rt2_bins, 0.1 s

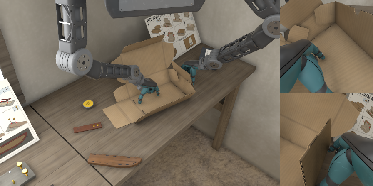R 189 -254 74, 5 24 -97, 93 35 13, 69, tips 15 -12 123, 16 102 125, 6 43 75, -10 40 66. L 138 -49 13, 1 -1 -100, -34 94 -1, 70, tips 15 12 122, 15 -102 125, 6 -43 74, -10 -40 66. Base. Camera -913 240 966, 74 -17 -65, -21 -98 1

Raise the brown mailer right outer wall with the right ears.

0 128 128 129 130 124 129 63 128 128 128 128 129 128 128 128 128 128 128 128 128 128 128 128 128 128 109 128 128 128 128 128 128 128 128 128 128 128 128 128 128 128
